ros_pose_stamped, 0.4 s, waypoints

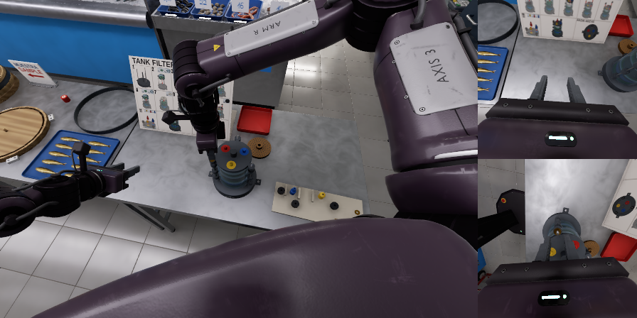R 460 -37 219, 0 0 -100, 97 -22 0, 26. L 496 217 187, 63 -34 -70, -47 -88 1, 40. Base. Head -17 58. Camera 122 -17 713, 50 -15 -85, -29 -96 0
right_pose: {position: {x: 0.4601, y: -0.0369, z: 0.2191}, orientation: {x: -0.782, y: -0.623, z: 0.000, w: 0.000}}
right_gripper: {position: 0.0257}
left_pose: {position: {x: 0.4964, y: 0.2174, z: 0.1866}, orientation: {x: 0.896, y: -0.221, z: 0.373, w: 0.095}}
left_gripper: {position: 0.0401}
base: {forward: 0.0000, left: 0.0000, turn_left: 0.000}
head: {pan: -0.295, tilt: 1.018}

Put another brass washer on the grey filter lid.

right_pose: {position: {x: 0.4172, y: -0.0931, z: 0.2488}, orientation: {x: -0.842, y: -0.539, z: 0.000, w: -0.001}}
left_pose: {position: {x: 0.4961, y: 0.2170, z: 0.1869}, orientation: {x: 0.898, y: -0.220, z: 0.371, w: 0.090}}
base: {forward: 0.0000, left: 0.0003, turn_left: 0.001}
